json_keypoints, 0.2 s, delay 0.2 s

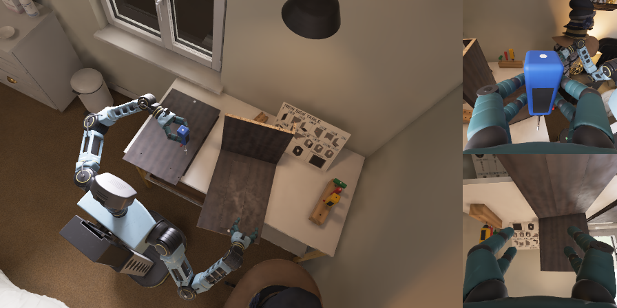R 342 -475 991, 78 12 -61, -13 99 3, 80, tips 18 -47 131, 19 50 132, -19 49 131, -19 -48 131. L 475 -3 1200, -5 -96 -27, -100 4 3, 34, tips 18 27 131, 19 -23 129, -19 -24 129, -19 27 132. Base. Camera 22 -468 2448, 37 17 -91, 57 -82 8
{"right": {"points": [248.0, -489.9, 1063.4, 348.8, -524.5, 988.8, 335.6, -425.3, 992.2], "thumb": [18.2, -46.6, 131.1], "index": [18.6, 49.7, 131.6], "middle": [-18.6, 48.6, 131.4], "ring": [-18.6, -47.7, 131.2]}, "left": {"points": [480.8, 112.6, 1231.6, 448.2, -1.9, 1200.7, 502.2, -4.0, 1198.8], "thumb": [18.2, 27.1, 130.9], "index": [18.6, -23.2, 128.9], "middle": [-18.6, -23.7, 129.2], "ring": [-18.6, 26.7, 131.9]}, "base": [0.0, 0.0, 0.000]}

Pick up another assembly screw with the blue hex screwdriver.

{"right": {"points": [280.0, -444.6, 1010.6, 385.4, -423.8, 948.0, 356.9, -365.2, 953.7], "thumb": [18.2, -27.3, 131.1], "index": [18.6, 32.3, 131.6], "middle": [-18.6, 31.2, 131.4], "ring": [-18.6, -28.7, 131.2]}, "left": {"points": [476.9, 34.4, 1231.5, 451.5, -80.3, 1200.1, 490.7, -81.9, 1198.7], "thumb": [18.4, -14.4, 109.7], "index": [19.6, 27.7, 84.0], "middle": [-17.6, 27.4, 86.2], "ring": [-17.6, -29.2, 89.9]}, "base": [-0.1, 0.0, 0.000]}
